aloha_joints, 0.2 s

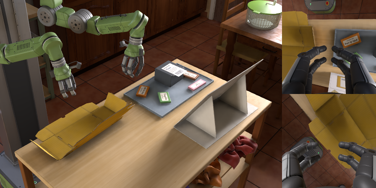R joints -39 -49 87 69 32 -113 112, 387 25 122, 26 11 -96, 78 -60 14, 46, tips 18 -31 131, 18 31 131, -18 31 131, -18 -31 131. L joints 19 -12 88 32 65 -140 -51, 506 298 166, 4 -18 -98, 0 98 -18, 12, tips 18 14 147, 18 -14 146, -18 -14 147, -18 14 147. Torso joints 756. Base. Camera 1498 -717 1068, -55 60 -59, 73 69 3
[0.339, -0.205, 1.538, 0.558, 1.142, -2.447, -0.898, 0.10, 0.018, 0.014, 0.147, 0.018, -0.014, 0.146, -0.018, -0.014, 0.147, -0.018, 0.014, 0.147, -0.679, -0.848, 1.525, 1.211, 0.566, -1.965, 1.949, 0.37, 0.018, -0.031, 0.131, 0.018, 0.031, 0.131, -0.018, 0.031, 0.131, -0.018, -0.031, 0.131, 0.756, 0.000, 0.000, 0.000]

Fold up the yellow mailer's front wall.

[0.241, -0.261, 1.530, 0.601, 1.115, -2.357, -0.861, 0.09, 0.018, 0.014, 0.147, 0.018, -0.014, 0.147, -0.018, -0.015, 0.147, -0.018, 0.014, 0.147, -0.661, -0.966, 1.447, 1.376, 0.472, -1.905, 1.665, 0.37, 0.018, -0.031, 0.131, 0.018, 0.031, 0.131, -0.018, 0.031, 0.131, -0.018, -0.031, 0.130, 0.756, 0.000, 0.000, 0.000]
